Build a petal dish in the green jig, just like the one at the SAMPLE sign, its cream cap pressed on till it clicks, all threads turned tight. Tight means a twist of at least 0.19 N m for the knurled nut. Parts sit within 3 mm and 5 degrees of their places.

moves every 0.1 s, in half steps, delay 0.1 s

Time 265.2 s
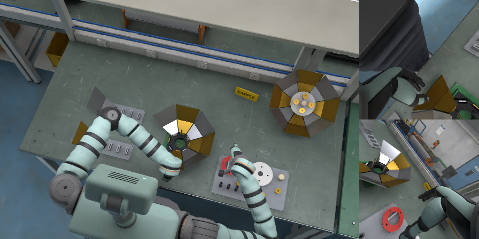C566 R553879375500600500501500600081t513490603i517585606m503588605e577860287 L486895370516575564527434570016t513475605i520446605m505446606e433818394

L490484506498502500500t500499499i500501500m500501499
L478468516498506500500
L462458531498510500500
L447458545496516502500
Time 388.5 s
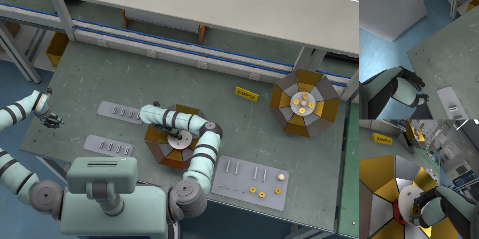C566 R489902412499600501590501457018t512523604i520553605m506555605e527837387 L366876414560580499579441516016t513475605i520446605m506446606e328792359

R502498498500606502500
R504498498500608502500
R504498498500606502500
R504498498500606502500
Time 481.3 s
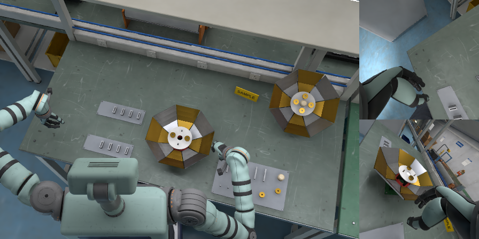C566 R540890383500600501447499585032t513517605i520562606m505561605e557870297 L367875414560580499579441516016t513475605i520446605m506446606e328792359

R575530447498484498500e495486456
R573536447498490500500e489492460
R571538447498492500500e490494466
R571536447500494498500e492494474
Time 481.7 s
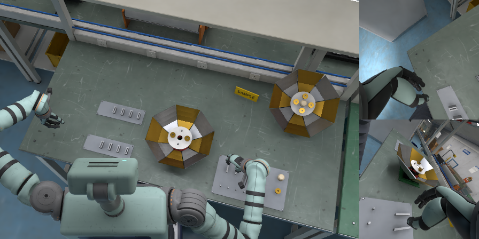C566 R557897371499600501438499578032t513517605i520562606m505561605e556867286 L367875414560580499579441516016t513475605i520446605m506446606e328792359

R571534449500494498500e494494480
R569536449498492498500e498494488
R569536449498492498500e502494494
R569534449498492498500e504496498
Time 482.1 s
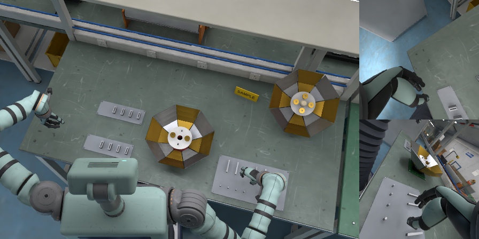C566 R573906360500600501433499575032t513517605i520562606m505561605e555866282 L367875414560580499579441516016t513475605i520446605m506446606e328792360

R565532451498494498500
R559530457500494498500
R544520467
R526510480498498498500
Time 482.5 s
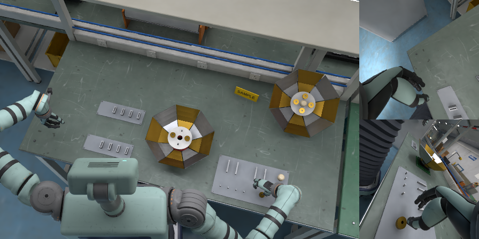C566 R587913350500600501430499571032t513517605i520562606m505561605e556865282 L367875414560580499579441516016t513475605i520446605m506446606e328792360

R512504492
hold
R498496498
R498496498500500500500
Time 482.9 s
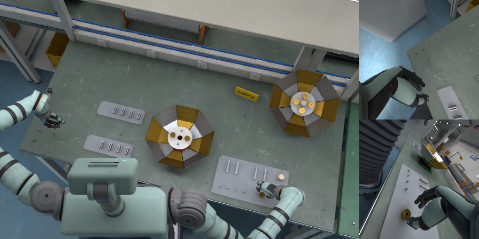C566 R589915348500600500429500571032t513517605i520562606m505561605e557864283 L367875414560580499579441516016t513475605i520446605m506446606e328792360

hold
R498500500
R498512500
R498524500
R498532500
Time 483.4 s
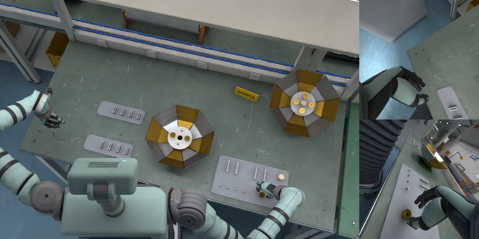C566 R589916348500600500429500571032t513517605i520562606m505561605e557865283 L367875414560580499579441516016t513475605i520446605m506446606e328792360

R498534498498498500500
R498526500
R500516498500500500500
R498506498
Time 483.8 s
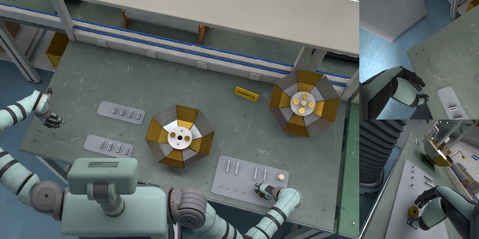C566 R589923349500600500428500570032t513517605i520562606m505561605e556868286 L367875414560580499579441516016t513475605i520446605m506446606e328792360

hold
hold
R500496498t500503500i500496500m500498500
Rt500505500i500494500m500496500
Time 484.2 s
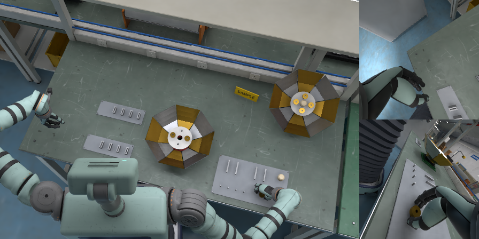C566 R589925349499600500429500570032t513517605i520562606m505561605e555868287 L367875414560580499579441516016t513475605i520446605m506446606e328792360

Ri500494500m500496500
Rt499505500i500494500m500496500
Rt499504500i500494500m500496500
Rt500504500i500494500m500496500
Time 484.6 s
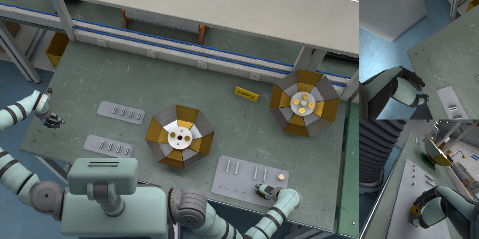C566 R589925348500600500429500570021t513522605i520555606m505557605e555868287 L367875414559580499579441516016t513475605i520446605m506446606e328792360

Rt500499500i500499499m500495500
Rt501504499i499497499m500499500
Rt501509498i499496499m500499499
Rt501512497i499495499m500499499
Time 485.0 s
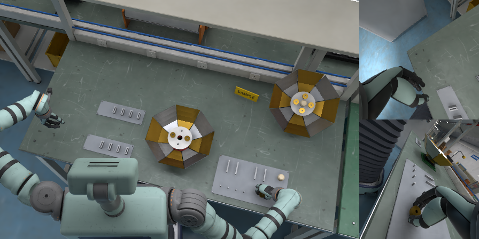C566 R589925349500600500429500570020t512521605i520553606m505555606e555868287 L367876414560580499579441516016t513475605i520446605m506446606e328792360

Rt501509498
Rt501509498i499494498m500496499
hold
hold
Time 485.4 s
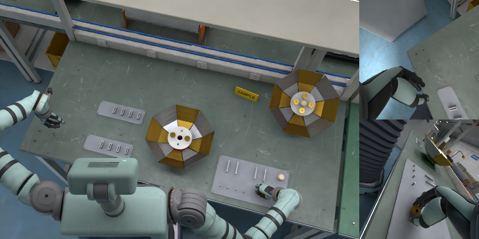C566 R589925348500600500429500570019t512523604i520553606m505555605e555868287 L367875414560580499579441516016t513475605i520446605m506446606e328792360

hold
Rt501510498
R498496500
hold
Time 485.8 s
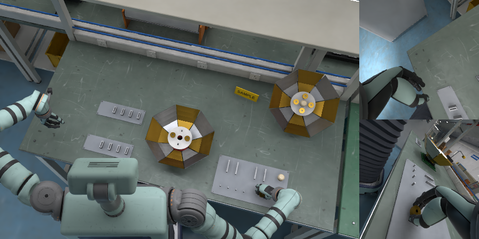C566 R589925349500600500429500570018t512523605i520553606m505555605e555868287 L367875414560580499579441516016t513475605i520446605m506446606e328792360

hold
R500486498
R496472500500498500500
R480462512500484500500
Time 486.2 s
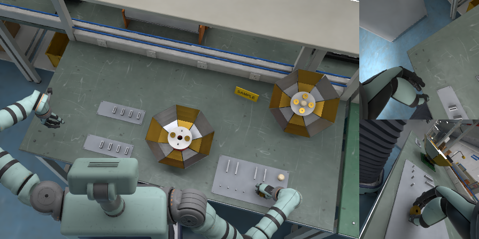C566 R588923349500600500429500570018t512523605i520553606m505555605e555868286 L367875414559580499579441516016t513475605i520446605m506446606e328792360

R460454529500468500500
R443450543500454500500m500496498e526484524
R431450553500442502500t502512497i499493498m500495498e533484538
R427450557500438502500e539478549
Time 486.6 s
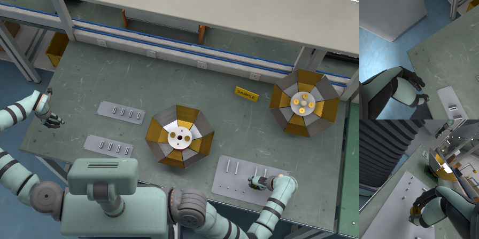C566 R579913356500600499412501547018t512523605i520553606m505555605e560864288 L367875414559580499579441516016t513475605i520446605m506446606e328792360

R425450557500438502500e539476559
R425448557500438502500
R425448557500438502500
R425450555502436502500
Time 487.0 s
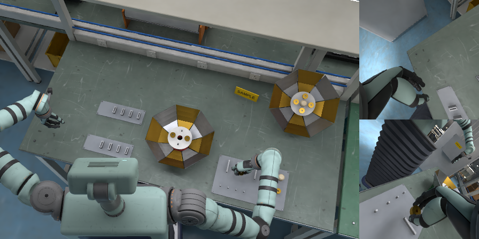C566 R562903370500600499400501501018t512523605i520553606m505555605e568859300 L367876414559580499579441516016t513475605i520446605m506446606e328792360

R427452553502436502500
R429456553500434502500
R431462551500430502500e500474614
R435468549500424502500e492468616
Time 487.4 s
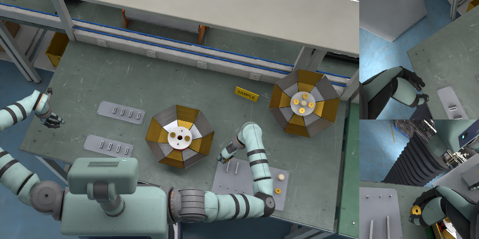C566 R546893382500600499412500452018t512523605i520553606m505555605e574852322 L367875414559580499580441516016t513475605i520446605m506446606e328792359

R439476547502420500500e490450618
R441484543502416500500e480444616
R445488541500414502500e468446610
R447492539500412502500e455448607
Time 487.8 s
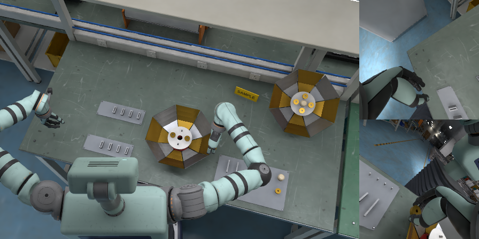C566 R532890392501600499459500409018t512523605i520553606m505555605e571842348 L367875414559580499580441516016t513475605i520446605m506446606e328792359

R446496537502410500500e447450599
R446494537502408500500e441452589
R449494539500408500500e435454581
R449496539500408500500e433454571
